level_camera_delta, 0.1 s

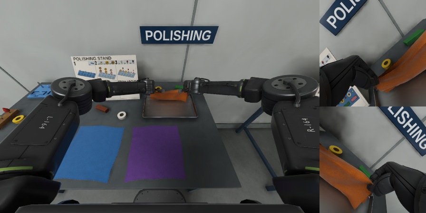R 173 472 569, 0 96 28, -1 -28 96, 2, tips 13 33 103, 18 46 105, 4 50 105, -10 42 102, -24 44 91. L -48 471 567, 0 96 28, 1 28 -96, 0, tips 12 -30 105, 14 -41 105, 6 -38 53, -8 -36 47, -18 -35 43. Base. Head 0 48. Camera 564, 0 75 67, 100 0 0

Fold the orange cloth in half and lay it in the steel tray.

R500515487504500500498t501510496i499493497m499496499r500500500l500501500 L501515488504500500500t502482494i503517493m500500500r500501501l500500500 B500500500
